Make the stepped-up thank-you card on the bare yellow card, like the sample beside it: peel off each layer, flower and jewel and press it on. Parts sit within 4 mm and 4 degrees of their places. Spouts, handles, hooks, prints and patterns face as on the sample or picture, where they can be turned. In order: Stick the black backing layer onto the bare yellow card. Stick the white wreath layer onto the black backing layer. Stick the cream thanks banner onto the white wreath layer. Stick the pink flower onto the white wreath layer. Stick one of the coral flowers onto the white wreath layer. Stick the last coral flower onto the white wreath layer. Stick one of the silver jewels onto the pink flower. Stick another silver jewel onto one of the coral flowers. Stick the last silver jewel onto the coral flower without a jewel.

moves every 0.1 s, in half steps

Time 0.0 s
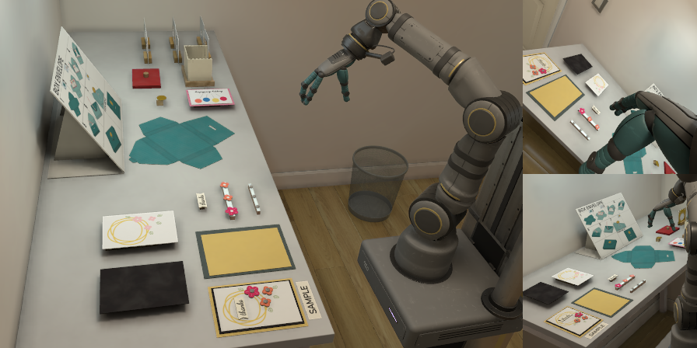C535 R553645532500600500403500476081t513490603i518589604m503590605e627626489

R498500500
B501497500
B504489499
B509479499
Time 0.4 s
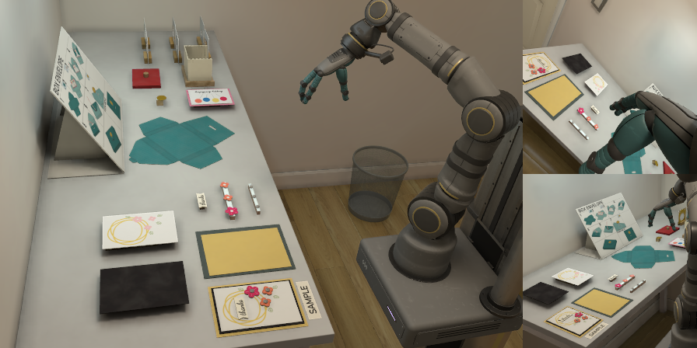C535 R552645534500600500403500476081t513490603i518589604m503590605e626626490

B513468498
B517458498
B520449497
B523442497
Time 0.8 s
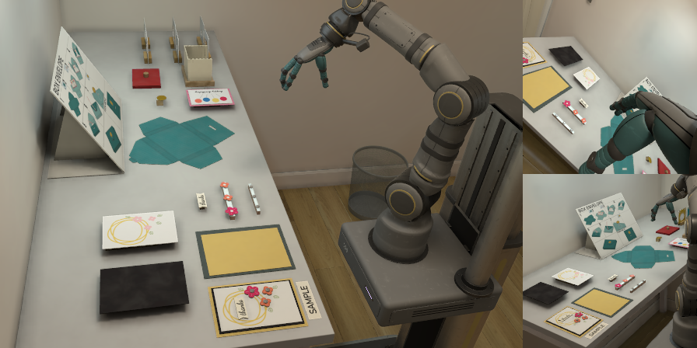C535 R540645551500600500403500476081t513490603i518589604m503590605e616626504

B524438496
B525436496
B526435496
B526436496
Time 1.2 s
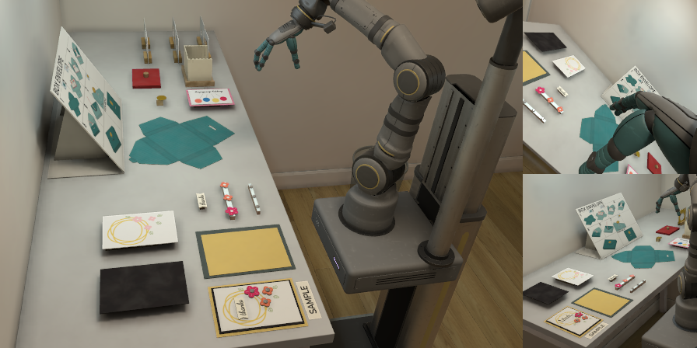C535 R524645575500600500403500478081t513490603i518589604m503590605e600626527

B524440496
B521445497
B519452498
B516461498
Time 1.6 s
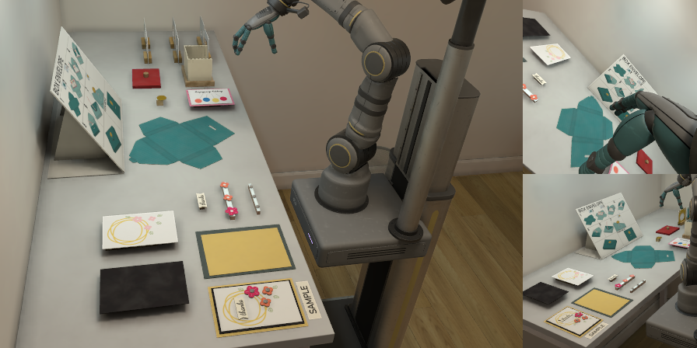C535 R511645596500600500402500478081t513490603i518589604m503590605e585626548

B512472498
B507482499
hold
hold
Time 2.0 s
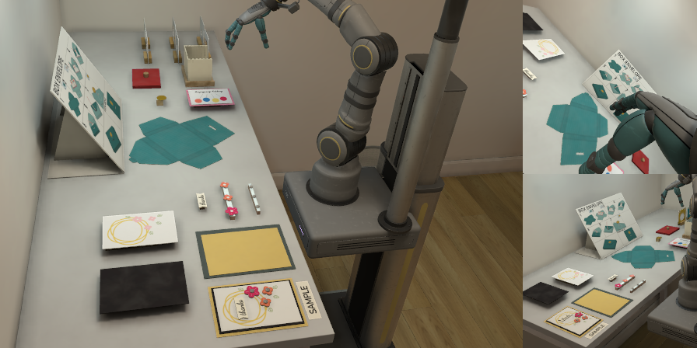C535 R507645602500600500402500479081t513490603i518589604m503590605e580626555

hold
hold
hold
R497502495500496498500t500503501i500497501m500497500
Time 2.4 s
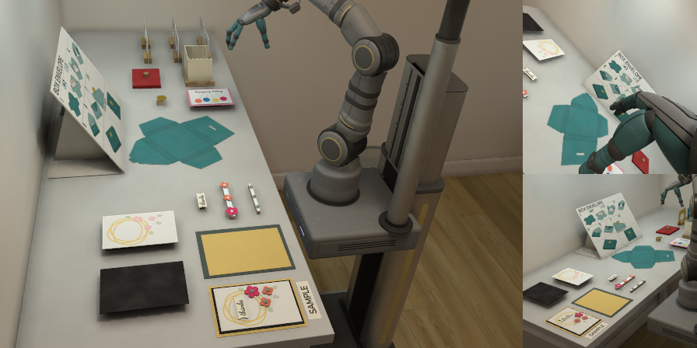C535 R507645601500600500402500479081t513490603i518589604m503590605e580626555

R496506484500490498500t500509501i500491501m500491500
R492514467501478496500t500512501i500489501m500488500
R490522449503468493500t500512500i500488500m500488500
R487530427504454491500t500511500i500490500m500488500
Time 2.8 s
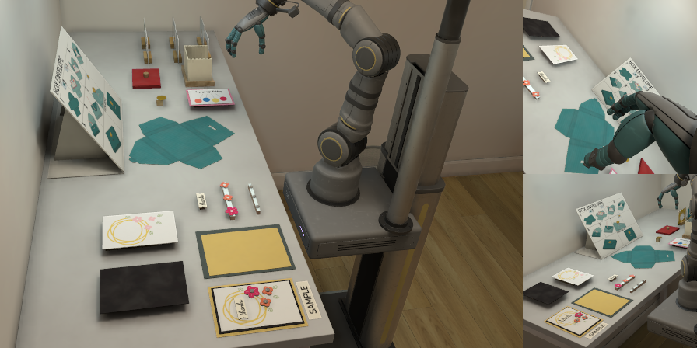C535 R506648594503600501407503464062t513502605i518576605m503577605e581626555

R486538411506444488500t500511500i500489500m500488500
R484546395507432488500t500514500i500489500m500488500
R484550385509426488500t500512500i500489500m500488500
R482552379511422487500t500511500i500488500m500488500
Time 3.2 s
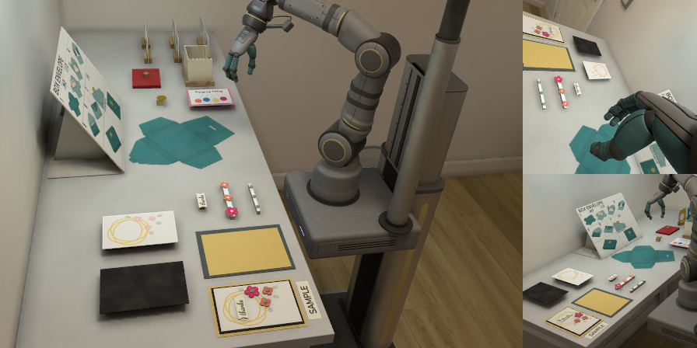C535 R504656575508599509430512429034t513516605i518563606m503563605e582626555

R482552377514424489500t500510500i500489500m500490500
R482554377516424488500t500503500i500494500m500495500
R484554376517424492500t500504500i500496500m500497500
R486556376519422494500t500503499i500496499m500498499
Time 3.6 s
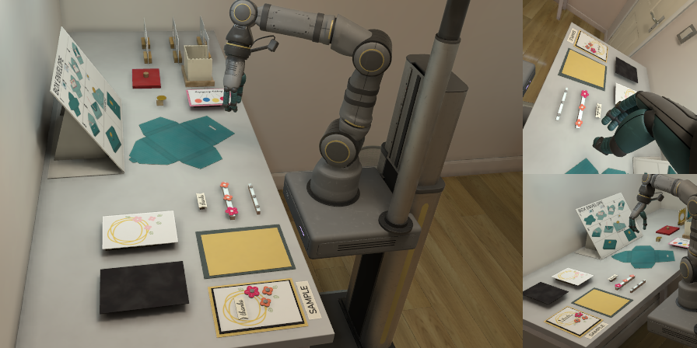C535 R501666553507597524472525407020t513522605i518555606m503555605e579625557

R486556378519422495500t501510497i500492497m500496498
R486556378520424499500t500501500i500499500m500499500
R487556380519424502500t501506499i500497499m500498500
R488556379520424506500t501509497i500495498m500497499
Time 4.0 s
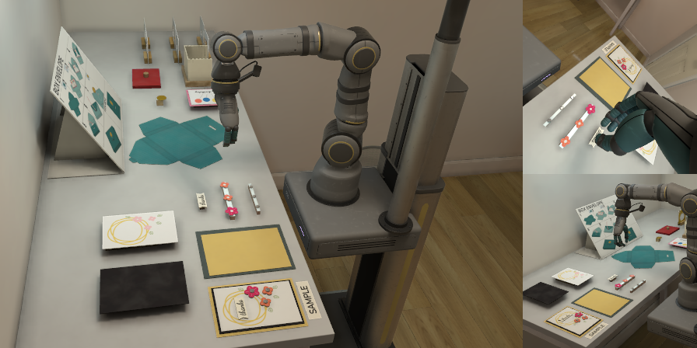C535 R498677531493593537519538409011t513528604i518550604m503553605e570625558

R489558381520424508500t500498501i500503501m500501501
R489558381521424510500m500502501
R489558383519424512500
R489558383518424516500
